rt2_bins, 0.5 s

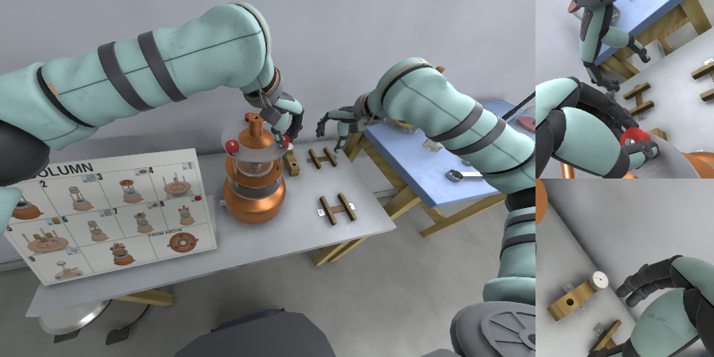R 534 -287 223, 0 0 -100, 98 21 0, 55, tips 13 5 104, 20 73 105, 6 73 105. L 501 -144 274, 0 1 -100, -39 92 1, 15, tips 23 -26 103, 18 -55 105, 4 -53 104. Base. Head -14 37. Camera 213 -22 525, 59 -19 -79, -23 -97 6

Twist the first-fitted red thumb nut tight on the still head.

0 128 128 128 128 128 128 81 128 128 128 128 128 128 128 128 128 128 128 128 127 128 113 255 134 136 134 128 124 130 128 124 130 128 128 128 128 128
